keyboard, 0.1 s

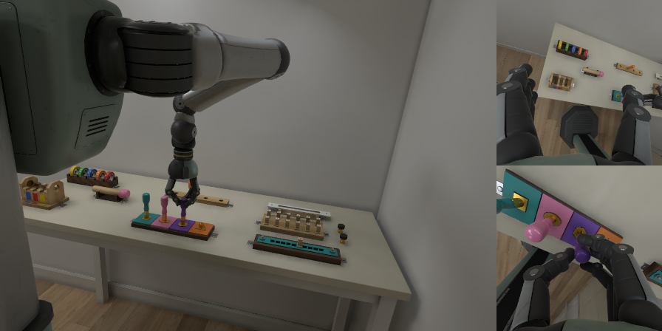R -180 412 852, 0 100 1, 93 0 37, 17, tips 0 -14 144, 23 7 144, 0 21 148, -23 7 144. L -731 81 912, 24 77 60, 97 -25 -7, 126, tips 0 76 145, 23 -74 147, 0 -74 147, -23 -74 147. Base. Camera 520, 3 30 95, 100 -9 0

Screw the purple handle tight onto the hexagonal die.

R> e12 x15 thumb 0 -2 1 index 0 1 0 ring 0 2 1
